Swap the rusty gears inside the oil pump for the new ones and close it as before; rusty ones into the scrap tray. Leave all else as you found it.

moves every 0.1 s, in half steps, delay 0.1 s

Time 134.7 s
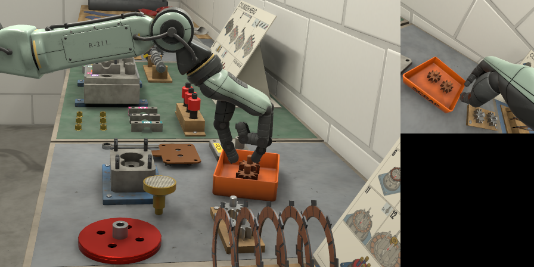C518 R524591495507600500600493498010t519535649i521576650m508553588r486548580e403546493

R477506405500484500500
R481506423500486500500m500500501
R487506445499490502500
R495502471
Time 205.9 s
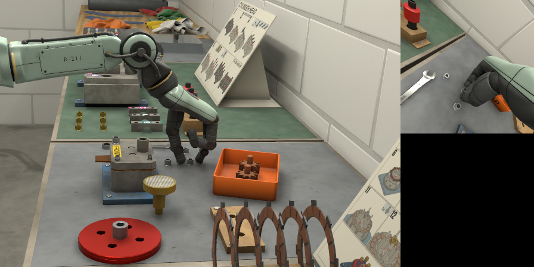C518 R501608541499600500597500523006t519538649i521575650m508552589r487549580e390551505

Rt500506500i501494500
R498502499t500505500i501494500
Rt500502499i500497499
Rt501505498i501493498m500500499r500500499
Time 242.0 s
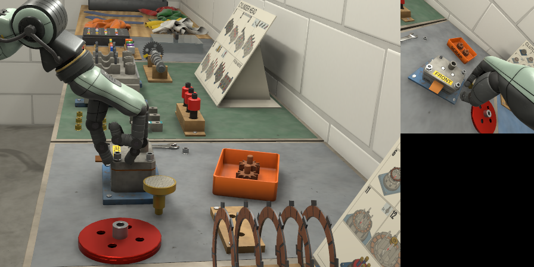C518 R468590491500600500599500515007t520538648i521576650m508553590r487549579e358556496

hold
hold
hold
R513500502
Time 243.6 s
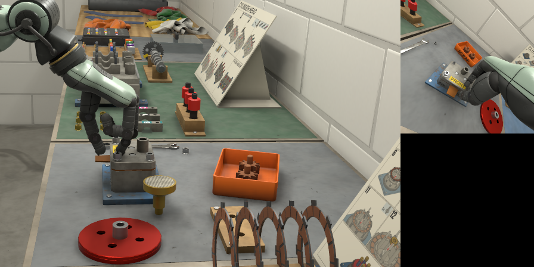C518 R463590499501600500599499515006t522539649i521575650m508553590r487549579e352556497

R505502466
R500502457
R499502449
R526502469i499490498
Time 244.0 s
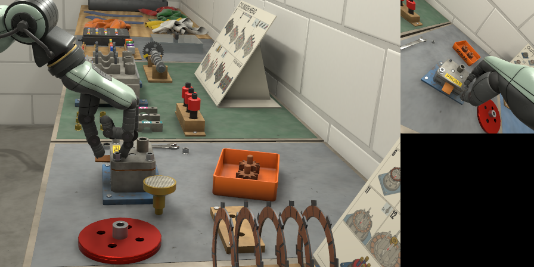C518 R464590492500600500599500515009t520538649i520579651m508553590r487549579e353556497

R557500501i500493499
R545500527i500499500
R510502533
R494500531
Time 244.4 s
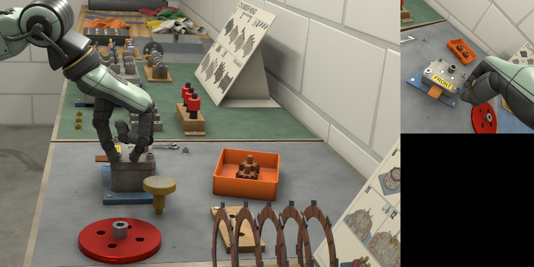C518 R472590494500600499599500515007t516537649i521574650m508553590r487549579e360556496

R493498532
R501500538t508502500i500501500
R503500540t511505500
R475500523t512510499
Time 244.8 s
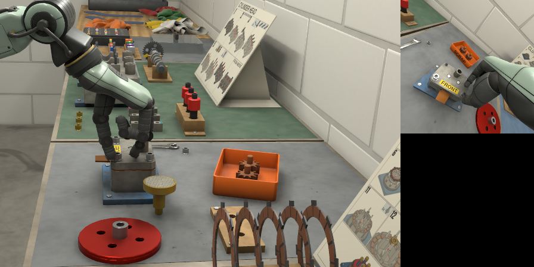C518 R471590500500600500599500515015t515529650i521574650m508553590r487549579e359556496

R442500497t506508499
R454500475t499501500
R487500468t496499500
R506500469
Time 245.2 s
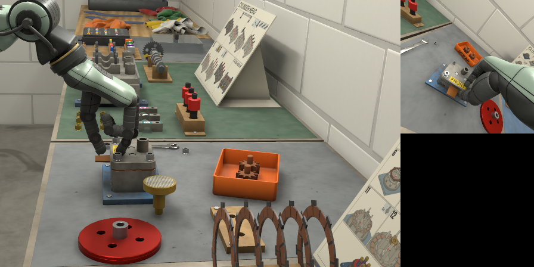C518 R463590499501600500599499515006t522539649i521575650m508553590r487549579e352556497

R507502468
R500502457
R497502450
R525502471i499490498
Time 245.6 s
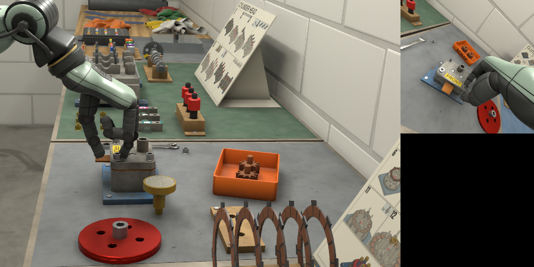C518 R464590493501600500599499516011t520538649i521582652m508553590r487549579e353556497

R559500502i500492498
R545500527i500498500
R510502533i500501500
R494498531
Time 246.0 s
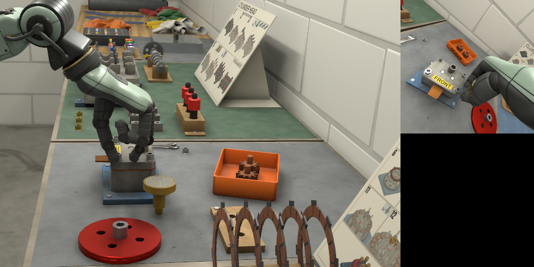C518 R472590495500600499599500515007t515537649i521573650m508553590r487549579e360556496

R494498531
R502500537t509502500
R503502540t511505500
R473502525t513511499
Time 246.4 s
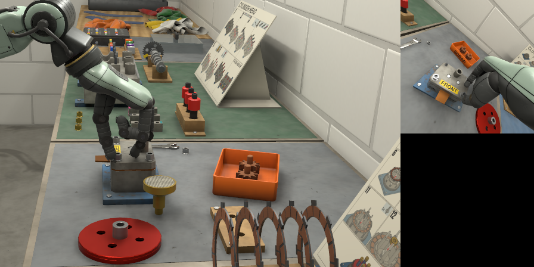C518 R471590500500600500599500515016t515529650i521574650m508553590r487549579e360556496

R442500497t506509499
R454498475t499502500
R487500468t496499500
R506502469t496498500
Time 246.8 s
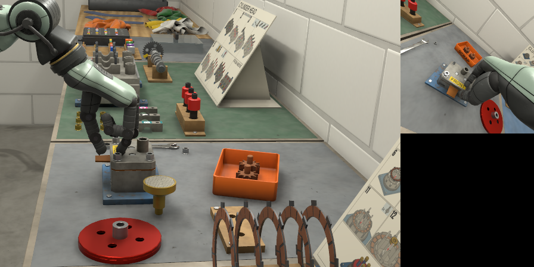C518 R463590499501600500599499515005t523540649i521575650m508553590r487549579e352556497

R507502468
R501502456i498502501
R500502447
R528506456
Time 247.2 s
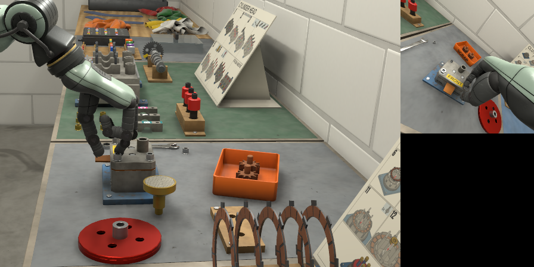C518 R464588496502600501599498517009t520538649i523578651m508553590r487549579e353556497

R557514491i498498500
R548502523
R511500536i500499500
R492498537
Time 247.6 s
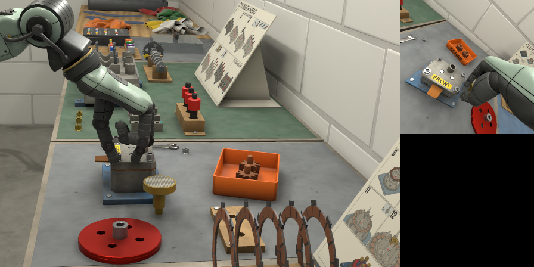C518 R472590493500600500599500515007t519538649i521575651m508553590r487549579e360556496

R493496542503498500500
R502498554i501498499
R501498566i501496498
R469498561i501496498
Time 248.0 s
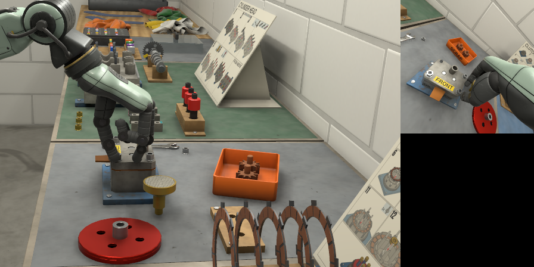C518 R472590494500600496599501511009t518536649i520577651m508553590r487549579e360556496

R437498553
R450498540i502488497
R480502513i502487498
R503500472i500498500
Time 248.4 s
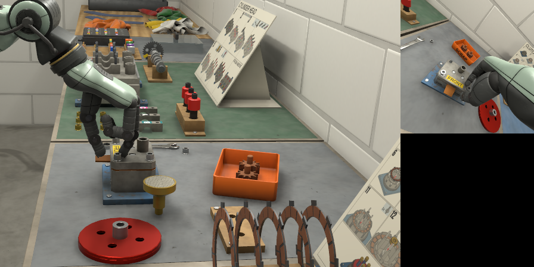C518 R463590501501600498599500513006t519538649i521574649m508553590r487549579e352556497

R505502451i500502501
R497502450502500501500i499503501
R495504446i498504501
R516504452i496503501
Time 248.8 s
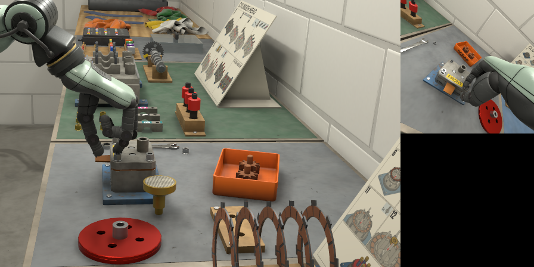C518 R463589497500600502598500518007t520538649i525575650m508553590r487549579e352556498

R541506456i494500500
R540506457
Ri495502500
R503500502i499500500
